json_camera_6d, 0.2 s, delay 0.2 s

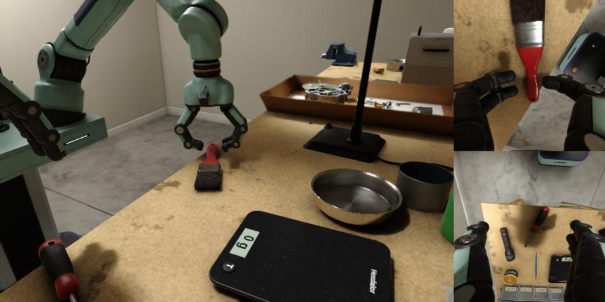R -281 25 333, 2 91 42, 50 -38 78, 152, tips 0 -92 177, 15 90 178, -15 90 178. L -34 -7 750, 5 91 42, -100 4 4, 44, tips 0 34 159, 15 -32 160, -15 -32 160. Camera 337, -2 -91 -42
{"right": {"position": [-0.281, 0.025, 0.333], "rotation": [-0.868, -0.191, 0.458, 0.496, -0.376, 0.783], "gripper": 0.152, "thumb": [0.000, -0.092, 0.177], "index": [0.015, 0.090, 0.178], "middle": [-0.015, 0.090, 0.178]}, "left": {"position": [-0.034, -0.007, 0.750], "rotation": [-0.019, 0.421, -0.907, -0.998, 0.039, 0.039], "gripper": 0.044, "thumb": [0.000, 0.034, 0.159], "index": [0.015, -0.032, 0.160], "middle": [-0.015, -0.032, 0.160]}}

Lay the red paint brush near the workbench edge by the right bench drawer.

{"right": {"position": [-0.280, 0.024, 0.333], "rotation": [-0.868, -0.191, 0.458, 0.496, -0.376, 0.783], "gripper": 0.152, "thumb": [0.000, -0.092, 0.177], "index": [0.015, 0.090, 0.178], "middle": [-0.015, 0.090, 0.178]}, "left": {"position": [-0.035, -0.007, 0.751], "rotation": [-0.021, 0.422, -0.906, -0.999, 0.034, 0.039], "gripper": 0.044, "thumb": [0.000, 0.034, 0.159], "index": [0.015, -0.033, 0.161], "middle": [-0.015, -0.033, 0.161]}}
